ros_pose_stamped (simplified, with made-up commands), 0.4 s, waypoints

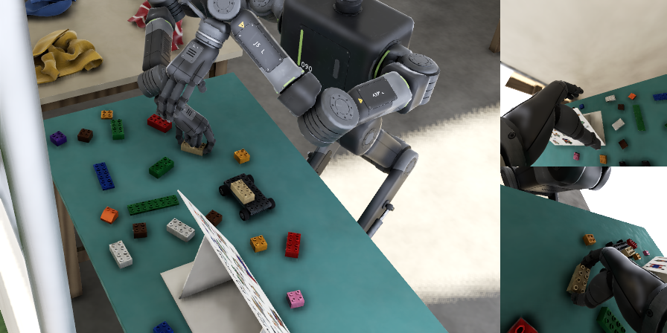R 286 -235 21, 0 0 -100, -43 90 0, 58, tips 15 11 124, 24 84 125, 6 84 125, -10 40 64, -21 39 57. L 501 -59 397, 0 0 -100, -100 0 0, 96, tips 15 12 123, 21 -106 124, 4 -106 125, -13 -107 122, -28 -104 102. Base. Camera 1318 796 1341, -57 -45 -69, -68 73 8
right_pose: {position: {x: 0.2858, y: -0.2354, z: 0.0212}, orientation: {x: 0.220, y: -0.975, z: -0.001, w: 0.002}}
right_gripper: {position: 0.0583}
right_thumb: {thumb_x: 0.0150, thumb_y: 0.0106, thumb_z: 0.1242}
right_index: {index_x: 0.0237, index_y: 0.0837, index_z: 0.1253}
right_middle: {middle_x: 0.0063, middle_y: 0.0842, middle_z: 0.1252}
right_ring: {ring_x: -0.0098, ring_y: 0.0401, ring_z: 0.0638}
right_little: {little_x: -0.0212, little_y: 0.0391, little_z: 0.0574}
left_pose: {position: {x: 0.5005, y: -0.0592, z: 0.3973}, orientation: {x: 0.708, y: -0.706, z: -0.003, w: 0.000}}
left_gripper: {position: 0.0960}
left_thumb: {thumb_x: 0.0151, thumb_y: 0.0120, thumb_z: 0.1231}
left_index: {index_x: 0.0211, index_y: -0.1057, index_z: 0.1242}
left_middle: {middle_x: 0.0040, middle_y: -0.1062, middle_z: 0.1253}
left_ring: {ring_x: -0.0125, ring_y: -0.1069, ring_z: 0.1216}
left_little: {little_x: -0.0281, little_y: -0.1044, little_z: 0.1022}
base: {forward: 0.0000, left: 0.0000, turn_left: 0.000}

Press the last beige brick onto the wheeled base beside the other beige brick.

right_pose: {position: {x: 0.2872, y: -0.2025, z: 0.0573}, orientation: {x: 0.175, y: -0.985, z: -0.001, w: -0.001}}
right_gripper: {position: 0.0433}
right_thumb: {thumb_x: 0.0168, thumb_y: 0.0367, thumb_z: 0.1203}
right_index: {index_x: 0.0227, index_y: 0.0692, index_z: 0.1243}
right_middle: {middle_x: 0.0062, middle_y: 0.0711, middle_z: 0.1232}
right_ring: {ring_x: -0.0097, ring_y: 0.0401, ring_z: 0.0591}
right_little: {little_x: -0.0207, little_y: 0.0397, little_z: 0.0546}
left_pose: {position: {x: 0.5006, y: -0.0591, z: 0.3973}, orientation: {x: 0.708, y: -0.706, z: -0.002, w: 0.001}}
